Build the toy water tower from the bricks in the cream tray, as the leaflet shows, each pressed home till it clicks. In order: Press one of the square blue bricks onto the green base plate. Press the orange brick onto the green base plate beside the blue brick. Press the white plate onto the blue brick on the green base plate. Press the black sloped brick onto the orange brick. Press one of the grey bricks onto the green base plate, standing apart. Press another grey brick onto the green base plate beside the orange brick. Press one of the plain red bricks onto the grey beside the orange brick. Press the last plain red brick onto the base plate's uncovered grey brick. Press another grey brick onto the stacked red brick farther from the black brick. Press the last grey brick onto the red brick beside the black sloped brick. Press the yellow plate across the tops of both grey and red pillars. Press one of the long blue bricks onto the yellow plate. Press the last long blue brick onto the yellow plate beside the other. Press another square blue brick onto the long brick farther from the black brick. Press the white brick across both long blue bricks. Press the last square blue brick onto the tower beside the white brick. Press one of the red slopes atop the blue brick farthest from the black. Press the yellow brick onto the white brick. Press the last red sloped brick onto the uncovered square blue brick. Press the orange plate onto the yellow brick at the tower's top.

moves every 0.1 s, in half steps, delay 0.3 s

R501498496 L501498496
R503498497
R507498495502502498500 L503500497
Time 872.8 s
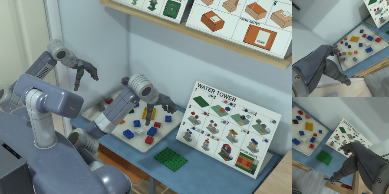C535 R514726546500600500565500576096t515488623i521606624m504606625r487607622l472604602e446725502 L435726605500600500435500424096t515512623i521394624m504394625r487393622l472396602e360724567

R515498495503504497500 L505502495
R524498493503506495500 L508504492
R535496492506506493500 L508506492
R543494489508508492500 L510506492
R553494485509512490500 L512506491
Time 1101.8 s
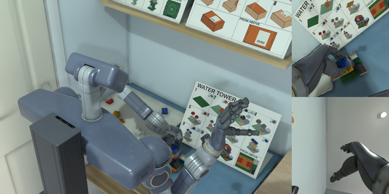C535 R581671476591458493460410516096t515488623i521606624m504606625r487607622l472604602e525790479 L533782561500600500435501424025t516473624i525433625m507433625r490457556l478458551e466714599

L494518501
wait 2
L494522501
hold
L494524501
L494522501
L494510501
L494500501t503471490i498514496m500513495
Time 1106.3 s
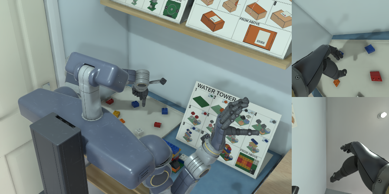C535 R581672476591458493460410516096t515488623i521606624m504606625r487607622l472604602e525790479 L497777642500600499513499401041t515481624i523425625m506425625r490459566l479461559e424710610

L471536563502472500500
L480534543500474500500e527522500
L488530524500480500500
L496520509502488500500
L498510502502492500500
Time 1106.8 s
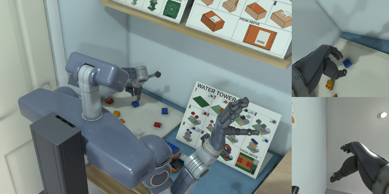C535 R581672476591459493460410516096t515488623i521606624m504606625r487607622l472604602e525790479 L488786664500600499540499408041t515481624i523425625m506425625r490459566l479461559e426717610

L498502500
L498500498
hold
hold
hold
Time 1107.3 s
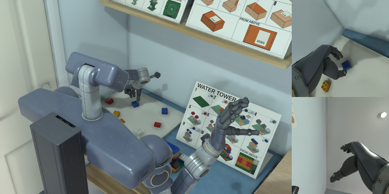C535 R581672476591458493460410516096t515488623i521606624m504606625r487607622l472604602e525790479 L487790666500600500548500412041t515481624i523425625m506425625r490459566l479461559e430720610

hold
hold
L500498498
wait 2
L501504496
L501512496
L500520498
L498522498
L498522498
L500518500t500495500i500504500m500504500
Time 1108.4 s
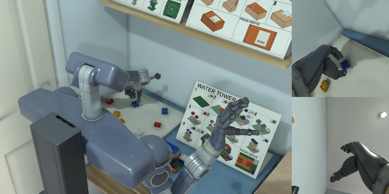C535 R581672476591458493460410516096t515488623i521606624m504606625r487607622l472604602e525790479 L488792666500600500548500412041t515481624i523425625m506425625r490459566l479461559e431721610

L500512498
L498506498t500495500i500505500m500504500
L498502498t500496500i500504500m500504500
Lt499496500i500504500m500504500
Lt499501500i500499500m500504500
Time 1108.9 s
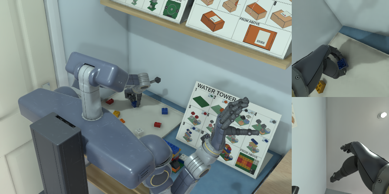C535 R581672476591458493460410516096t515488623i521606624m504606625r487607622l472604602e525790479 L488798666500600499548500412033t515477624i523429625m506428625r490459566l479461559e432725610

Lt500494498i500503499m500502499
Lt502479494i499510498m500508497r500500498l500499498
Lt504466487i498516495m499514494r500500497l501500497
Lt504464485i498518494m499517493r500500497l501499497
Li498519494m499518493r500500497l501499497
L498496498r500500497
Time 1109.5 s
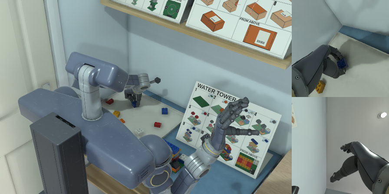C535 R581672476591458493460410516096t515488623i521606624m504606625r487607622l472604602e525790479 L488798666500600500548500412027t515474624i524432625m506431625r490459565l479461559e432725610

L501484496500504498500r500500497l500500498
L503470488500508498500r500500497l500500498e491476504
Re500500500 L509454469500516500500
L515444450500524500500r500499497l500499498
L522442429500528500500
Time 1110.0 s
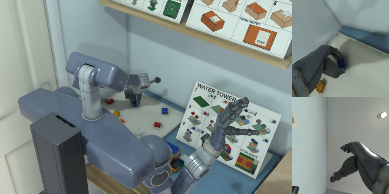C535 R581672476591459493460410516096t515488623i521606624m504606625r487607622l472604602e525790479 L488797666500600500547499412025t515472624i524432625m506432625r490459560l479460554e431724610

L528448414500530500500
L533454409500530500500r499499499l500499499
L534462405500530502500
L532466403500530502500e502478498
L535468401498532500500e509474498
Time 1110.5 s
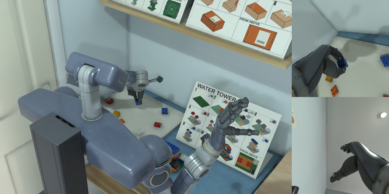C535 R581671476591458493460410516096t515488623i521606624m504606625r487607622l472604602e525790479 L493783650501600500526500403025t515472624i524432625m506432625r490459557l479459552e424714610

L535472401498532500500e517480498
L533476399498530500500e521486499
L535478399498530500500e529488498
L535482401500532500500e535492498
L533484401500532500500e542492495
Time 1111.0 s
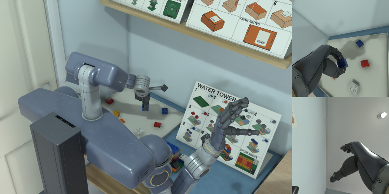C535 R581672476591458493460410516096t515488623i521606624m504606625r487607622l472604602e525790479 L503774624500600500496500400025t515472624i524432625m506432625r490458556l478458551e425708610

L533486399500530500500e548494495
L535490399498530500500e555498492
L535494401498532500500e558498489
L531500409500532500500
L526506420500530500500
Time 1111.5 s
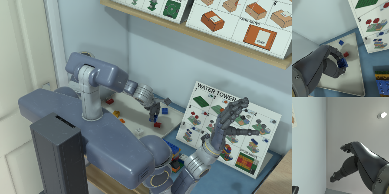C535 R581672476591458493460410516096t515488623i521606624m504606625r487607622l472604602e525790479 L512769596500600500467500406025t515472624i524432625m506432625r490458556l478458551e436705609

L521512437498526500500
L512516456498520500500
L506518473500514500500e518506494
L503518486500508500500
L499512494
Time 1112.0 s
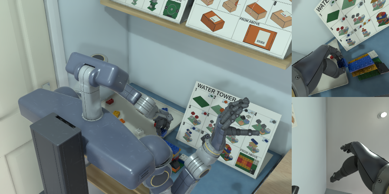C535 R581672476591459493460410516096t515488623i521606624m504606625r487607622l472604602e525790479 L521770573500600500442500419025t515472624i524432625m506432625r490458556l478458551e450706606

L498508498i497520494r500499499
hold
hold
hold
hold
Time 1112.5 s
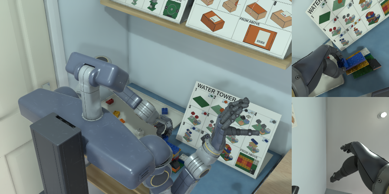C535 R581672476591459493460410516096t515488623i521606624m504606625r487607622l472604602e525790479 L522774569500600500436500423025t515472624i524432625m506432625r490458556l478458551e453708605

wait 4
L498500502
hold
hold
hold
L497500497
L497502497
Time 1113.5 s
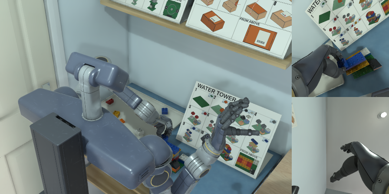C535 R581672476591459493460410516096t515488623i521606624m504606625r487607622l472604602e525790479 L522774569500600500436500423025t515472624i523432625m506432625r490457556l478458551e452708605

L498506498
L498508500
L496506501
hold
L496500499
L497500495
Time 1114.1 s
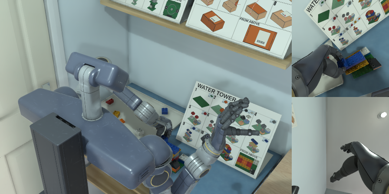C535 R581672476591459493460410516096t515488623i521606624m504606625r487607622l472604602e525790479 L522776569500600500436500423025t515472624i523432625m506432625r490457556l478458551e452709605

L501500496
hold
L502500500
L502502502
L498512502
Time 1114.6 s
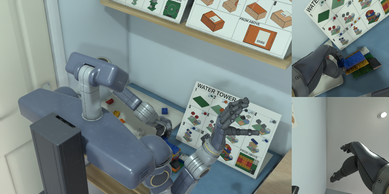C535 R581672476591459493460410516096t515488623i521606624m504606625r487607622l472604602e525790479 L522776569500600500436500423025t515472624i523432625m506432625r490457556l478458551e453709605

L496520499
L496520499
hold
L496514499t504465485i498518494
hold
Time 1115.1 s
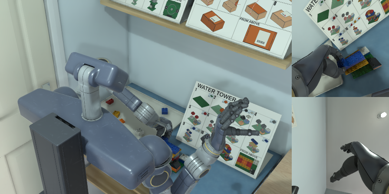C535 R581671476591458493460410516096t515488623i521606624m504606625r487607622l472604602e525790479 L522777569500600500436500423025t515473624i523433625m506432624r490457556l478458551e453710605

hold
hold
L496516499
L496518499
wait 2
L496508499e502496498
L496500499t503472490i499514496m500512496e503490497
L496498499t501490498i500505499m500505499
Lt500501500i500499500m500499500
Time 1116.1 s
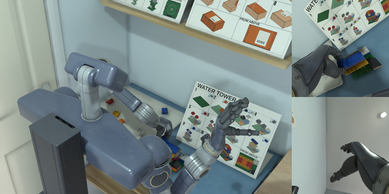C535 R581672476591458493460410516096t515488623i521606624m504606625r487607622l472604602e525790479 L522777569501600500436501423025t515473624i523433625m506433624r490457556l478458551e453711605

Lt500502500i499498500m500498500
Lt500503500i499497500m500497500
Lt500503500i500496500m500496500
Lt500505500i501496500m500496500r500502504l500502504
Lt500503500i501499500m500498500r500501504l500501503
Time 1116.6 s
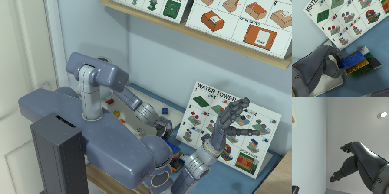C535 R581672476591459493460410516096t515488623i521606624m504606625r487607622l472604602e525790479 L522777569500600500436500423029t515475624i523431625m506431625r490457556l478458551e453709605

Lm500501500r500502507l501502506
Lm500501500l500500503
Lr500500503l500500503
Lr500500502l500500502
Lr500500502
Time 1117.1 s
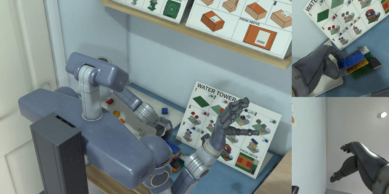C535 R581672476591459493460410516096t515488623i521606624m504606625r487607622l472604602e525790479 L522777569500600500436500423037t515480624i524427625m506427625r490459561l478460555e453709605

L498498500t500499500
L498486500r500500501l501500501
L498472500500498500500t500502500i500498500m500498500r500500501
L495460503500496500500t500502500
L490456510500490500500
L475466529500474500500e484476500
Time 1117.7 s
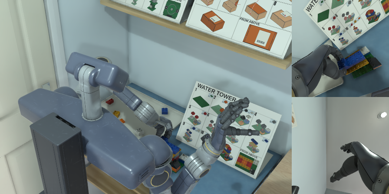C535 R581672476591459493460410516096t515488623i521606624m504606625r487607622l472604602e525790479 L522776569500600500436500423037t515479624i524427625m506427625r490460565l478460559e452708605

L462482551500458500500
L450502567500450500500
L444520573500446500500e462512512
L444532575500444500500e465514510
L446538574500446500500e467520509
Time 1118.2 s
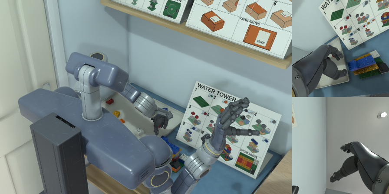C535 R581672476591459493460410516096t515488623i521606624m504606625r487607622l472604602e525790479 L517767576500600500453500412040t515481624i524426625m506425625r490460566l479460559e448703606

L447546570502446500500e473528508
L450550567502446500500e480532506
L458552558500446500500e487536505
L465552545500444500500e497540503
L475544527502446502500e516530500
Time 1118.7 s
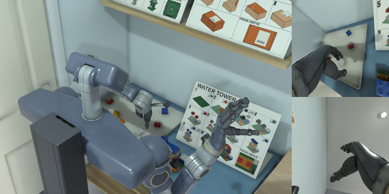C535 R581672476591459493460410516096t515488623i521606624m504606625r487607622l472604602e525790479 L502776597500600499504499400040t515481624i524425625m506425625r490460566l479460559e438709609

L489534514502450502500e530510496
L497520505502462500500e528502496
L498510500500476500500e519506496
hold
L498500500500498500500
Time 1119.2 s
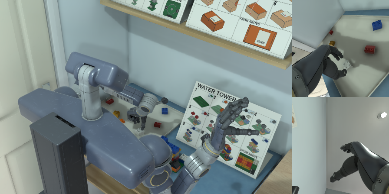C535 R581672476591459493460410516096t515488623i521606624m504606625r487607622l472604602e525790479 L494789608500600500553500415040t515481624i524425625m506425625r490460566l479460559e439716609

hold
hold
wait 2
L498506498
L498512498
L500518498
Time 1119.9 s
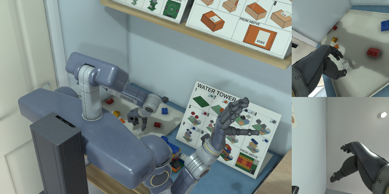C535 R581672476591459493460410516096t515488623i521606624m504606625r487607622l472604602e525790479 L494790608500600500562500421040t515481624i524425625m506425625r490460566l479460559e441717609

L500522500
L498524500
L498520500t500496500i500504500m500504500
L498514498t500495500i500505500
L498508498t500495500i500505500m500504500
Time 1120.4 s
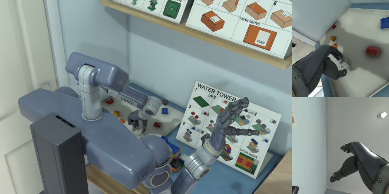C535 R581672476591459493460410516096t515488623i521606624m504606625r487607622l472604602e525790479 L494794608500600500562500421040t515481624i524425625m506425625r490460566l479460559e442720609

Lt500496500i500505500m500504500
Lt500497500i500505500m500504500
Lt500501500i500501500m500504500
Lt500494499i500503499m500502499
Lt502478494i499510497m500508497r500500498l500500498
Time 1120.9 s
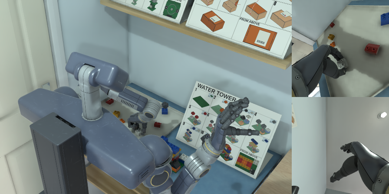C535 R581672476591459493460410516096t515488623i521606624m504606625r487607622l472604602e525790479 L494798608500600500562500421030t515476624i524431626m506430625r490460566l479460559e442722609

Lt504465487i498516495m500514494r500500497
Lt504464485i497518494m499516493r500500497l501500497
Lt504464485i497520493m499518492r500500497
L498496498r500500497l501500498
L501484496500510498500m500517493r500500497l500500498
L504468493500522498500r500500497l500500498e493470503
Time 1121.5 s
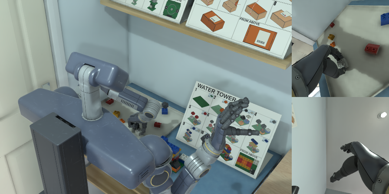C535 R581672476591459493460410516096t515488623i521606624m504606625r487607622l472604602e525790479 L494798608500600500562500421025t515473624i524433625m506432625r490460563l479460557e442722609

L512450482500536500500e498456500
L524436467500548500500r500499497l500499498e500452498
L536432451500552500500e512454494
Re500500500 L545432438500554500500e521458490
L550438431500554500500r500499499l500499499e527460488
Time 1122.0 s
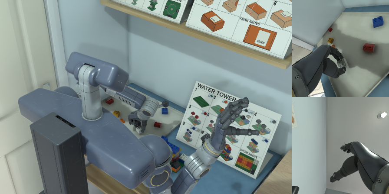C535 R581672476591458493460410516096t515488623i521606624m504606625r487607622l472604602e525790479 L496791606500600500548500412025t515473624i524433625m507433625r490460559l479460554e441716609

L553444428500554500500
L556448425500554500500
L559454423500554500500r499499499e541478483
L559464421498554500500e541480481
L559474421498552500500e541488481
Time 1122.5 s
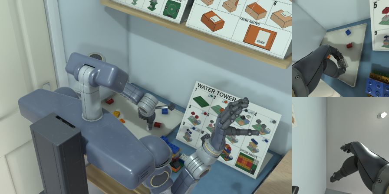C535 R581672476591458493460410516096t515488623i521606624m504606625r487607622l472604602e526790480 L509774590500600500498500400025t515473624i524433625m507433625r490458557l478459552e447704606

L553490430500548498500e537500484
L544506442500542498500e529508488
L526524465498528500500
L510536484498514500500
L501534494
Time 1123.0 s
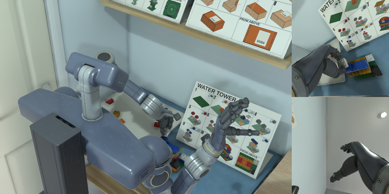C535 R581672476591459493460410516096t515488623i521606624m504606625r487607622l472604602e525790479 L525765569500600500450500413025t515473624i524433625m507433625r490458556l478458551e459700601

L498524498
L496514499
L496508499
L498504500
hold
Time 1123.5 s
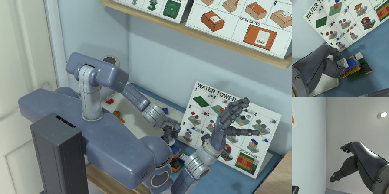C535 R581672476591459493460410516096t515488623i521606624m504606625r487607622l472604602e526790479 L529773564500600500438500421025t515473624i524433625m507433625r490458556l478458551e462705600

hold
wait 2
L493500503
L490500506
L493502505
L496502501
